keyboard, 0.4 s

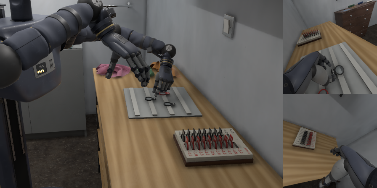R -34 313 852, 0 100 0, 95 0 -32, 96, tips 15 -12 123, 21 106 124, 4 106 125, -13 107 122, -28 104 102. L 83 577 1376, -36 93 -9, -18 2 98, 16, tips 15 -25 124, 15 -69 125, 6 -43 74, -10 -40 66, -21 -39 60. Base. Camera 627, 1 39 92, 100 -3 0

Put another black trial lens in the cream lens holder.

L> a1 f23 s3 e5 j1
